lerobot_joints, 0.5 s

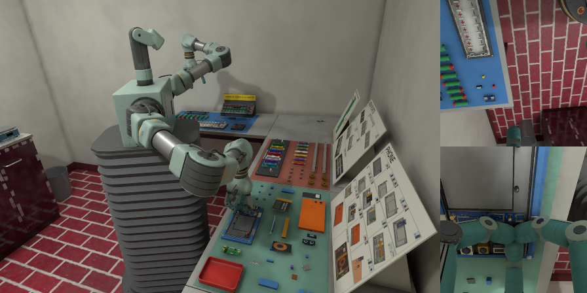R joints 81 61 -104 130 -135 91 97, 355 -272 821, 0 0 -100, -62 79 0, 0, tips 0 -7 133, 7 4 133, -5 4 133. L joints 110 23 63 107 21 128 87, 165 588 1122, 0 0 -100, 0 -100 0, 142, tips 0 82 147, 71 -41 147, -71 -41 147. Torso joints 344. Base. Camera 281 -1075 1450, 2 91 -42, 100 -4 -6
{"right_j1.pos": 81.4, "right_j2.pos": 60.5, "right_j3.pos": -103.7, "right_j4.pos": 130.3, "right_j5.pos": -134.7, "right_j6.pos": 91.4, "right_j7.pos": 97.3, "right_grip.pos": 0, "right_thumb_x.pos": 0.0, "right_thumb_y.pos": -6.9, "right_thumb_z.pos": 132.6, "right_index_x.pos": 7.2, "right_index_y.pos": 4.2, "right_index_z.pos": 132.8, "right_middle_x.pos": -5.1, "right_middle_y.pos": 3.6, "right_middle_z.pos": 133.2, "left_j1.pos": 109.5, "left_j2.pos": 23.3, "left_j3.pos": 62.7, "left_j4.pos": 107.4, "left_j5.pos": 21.0, "left_j6.pos": 127.9, "left_j7.pos": 86.8, "left_grip.pos": 100, "left_thumb_x.pos": 0.0, "left_thumb_y.pos": 82.0, "left_thumb_z.pos": 146.6, "left_index_x.pos": 71.1, "left_index_y.pos": -41.1, "left_index_z.pos": 146.5, "left_middle_x.pos": -71.1, "left_middle_y.pos": -41.0, "left_middle_z.pos": 146.5, "t1.pos": 343.9, "forward.pos": 0.0, "left.pos": 0.0, "turn_left.pos": 0.0}

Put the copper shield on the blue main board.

{"right_j1.pos": 84.5, "right_j2.pos": 61.4, "right_j3.pos": -102.2, "right_j4.pos": 132.1, "right_j5.pos": -132.2, "right_j6.pos": 94.7, "right_j7.pos": 95.9, "right_grip.pos": 0, "right_thumb_x.pos": 0.0, "right_thumb_y.pos": -0.5, "right_thumb_z.pos": 128.6, "right_index_x.pos": -2.0, "right_index_y.pos": -1.3, "right_index_z.pos": 127.1, "right_middle_x.pos": 3.2, "right_middle_y.pos": -1.6, "right_middle_z.pos": 127.0, "left_j1.pos": 109.6, "left_j2.pos": 23.4, "left_j3.pos": 62.6, "left_j4.pos": 107.5, "left_j5.pos": 21.0, "left_j6.pos": 127.8, "left_j7.pos": 86.6, "left_grip.pos": 100, "left_thumb_x.pos": 0.0, "left_thumb_y.pos": 82.0, "left_thumb_z.pos": 146.6, "left_index_x.pos": 71.1, "left_index_y.pos": -41.1, "left_index_z.pos": 146.5, "left_middle_x.pos": -71.1, "left_middle_y.pos": -41.0, "left_middle_z.pos": 146.5, "t1.pos": 344.1, "forward.pos": 0.1, "left.pos": 0.2, "turn_left.pos": 0.0}
